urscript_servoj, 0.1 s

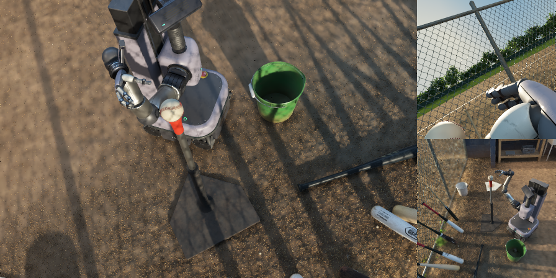R joints 171 64 115 79 -144 -106 76, 167 -476 1023, 99 -15 -7, -13 -97 22, 81, tips 12 -10 103, 18 89 104, 3 90 105, -11 90 102. Torso joints 201. Camera 696 -1018 2029, -23 39 -89, 94 33 -10
servoj([2.9804, 1.1096, 2.0093, 1.3872, -2.5143, -1.8555, 1.3190])
rq_move(0)
set_thumb([0.012, -0.010, 0.103])
set_index([0.018, 0.089, 0.104])
set_middle([0.003, 0.090, 0.105])
set_ring([-0.011, 0.090, 0.102])
set_torso([0.201])

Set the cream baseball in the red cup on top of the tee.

halt
